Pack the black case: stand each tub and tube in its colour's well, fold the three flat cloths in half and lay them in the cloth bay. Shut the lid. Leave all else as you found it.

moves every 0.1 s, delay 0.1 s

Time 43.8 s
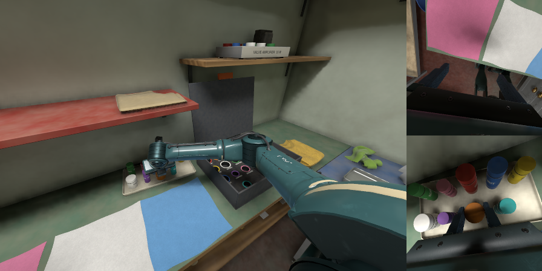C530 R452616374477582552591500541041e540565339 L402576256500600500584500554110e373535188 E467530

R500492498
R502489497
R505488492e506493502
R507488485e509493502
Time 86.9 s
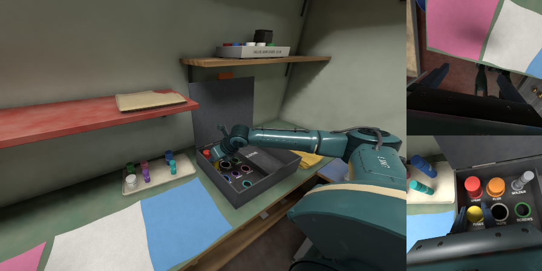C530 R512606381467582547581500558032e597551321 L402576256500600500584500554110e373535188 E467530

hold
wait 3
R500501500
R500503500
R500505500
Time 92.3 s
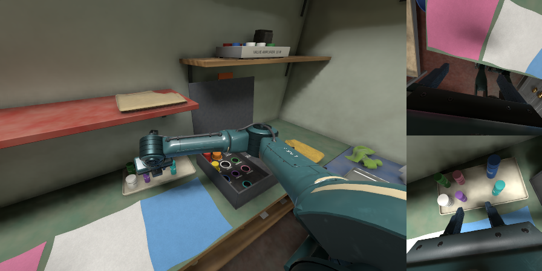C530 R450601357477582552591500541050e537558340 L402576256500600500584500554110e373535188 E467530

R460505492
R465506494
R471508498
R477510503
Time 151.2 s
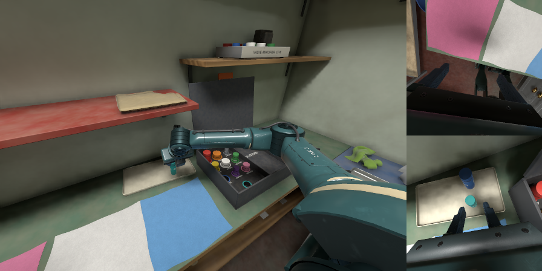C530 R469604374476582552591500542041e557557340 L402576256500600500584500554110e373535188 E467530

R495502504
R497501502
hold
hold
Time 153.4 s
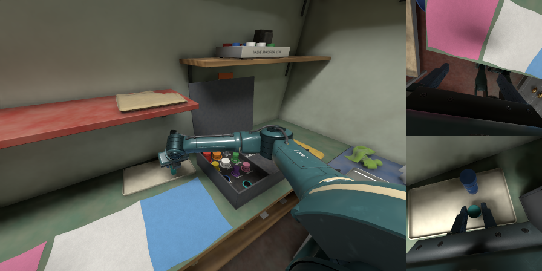C530 R466612380476582552591500542031e553559340 L402576256500600500584500554110e373535188 E467530

hold
R500500500500500500494
hold
R500500500500500500494
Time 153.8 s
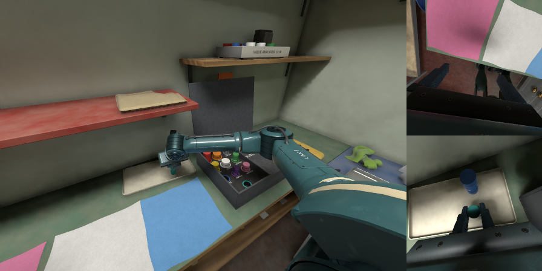C530 R466612380476582552591500542025e553559340 L402576256500600500584500554110e373535188 E467530

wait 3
R500498500
R500496500
R501493498
R503491494
R506489488
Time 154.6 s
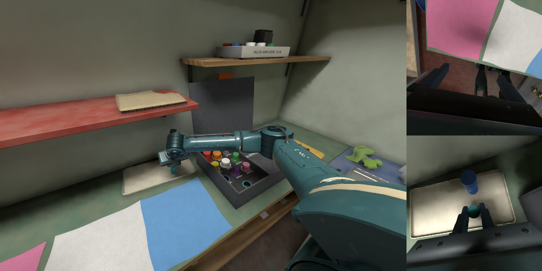C530 R466610379476582552591500542025e554558340 L402576256500600500584500554110e373535188 E467530

R509488482
R514488476
R519489471
R524489470
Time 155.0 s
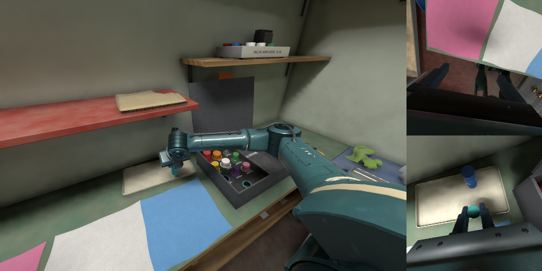C530 R471605370476582552591500542025e561556339 L402576256500600500584500554110e373535188 E467530

R528489472
R531489473
R532490473
R533490473
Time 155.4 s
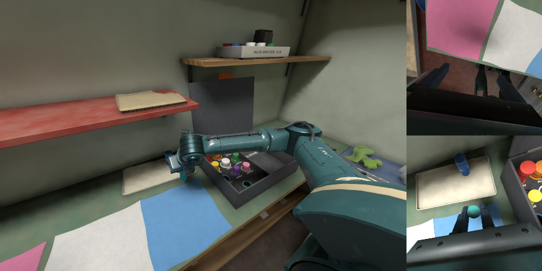C530 R483600357476582552591500542025e573554336 L402576256500600500584500554110e373535188 E467530

R533489474
R533488477
R534487481
R535486488
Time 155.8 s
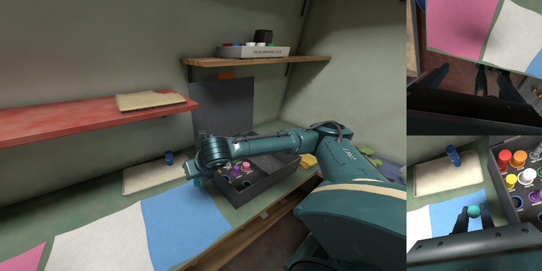C530 R498595346476582552591500542025e587551329 L402576256500600500584500554110e373535188 E467530

R535485496
R535486506
R536489512
R538493515500499500500
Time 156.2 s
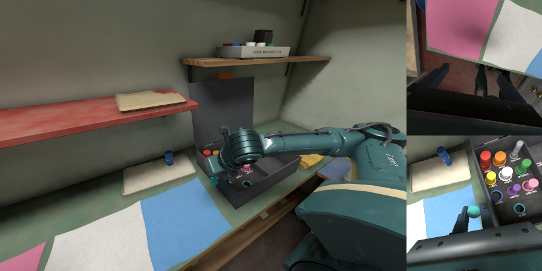C530 R513588346476582552591500542025e604546315 L402576256500600500584500554110e373535188 E467530

R538497517
R538500518500499500500
R536503517500498500500
R532508512e516498468
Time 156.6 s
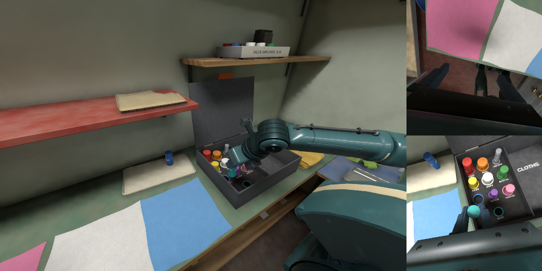C530 R530587353475582552590500544025e616543297 L402576256500600500584500554110e373535188 E467530

R527513507500499500500
R522519501500498500500
R518523496
R515522494500499500500
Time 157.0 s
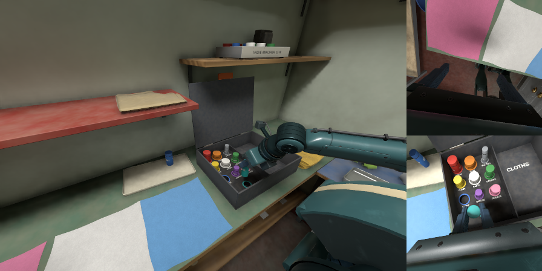C530 R542594355474582551589500546025e620542286 L402576256500600500584500554110e373535188 E467530

R512519493
R508515495500499500500
R504509497
R502504499
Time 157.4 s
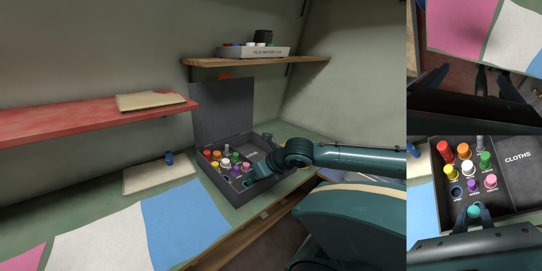C530 R546602353473582551588500547025e621540282 L402576256500600500584500554110e373535188 E467530

hold
hold
R500500500
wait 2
R500500502
R499501504
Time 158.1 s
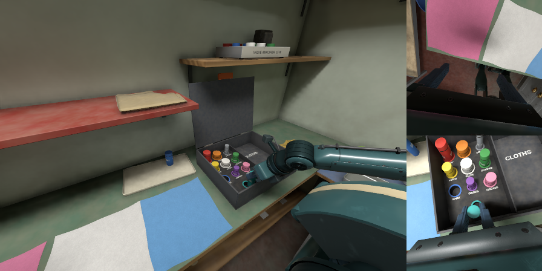C530 R546603353473582551588500547025e620540282 L402576256500600500584500554110e373535188 E467530

R497502507
R496503509
R496503508
R498503506
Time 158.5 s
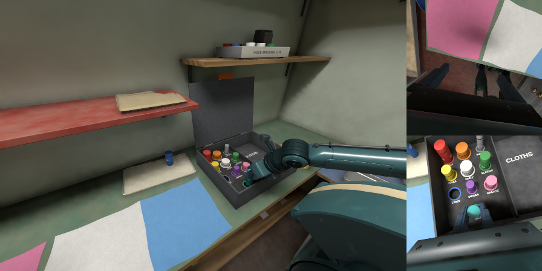C530 R545604356473582551588500547025e619541286 L402576256500600500584500554110e373535188 E467530

R499503504
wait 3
R500500500
hold
hold
R500501500
R500502500
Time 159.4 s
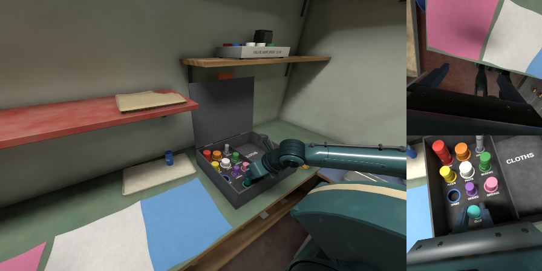C530 R545605358473582551588500547025e619541287 L402576256500600500584500554110e373535188 E467530

R499503499
R499504499
R500504500
R500503500
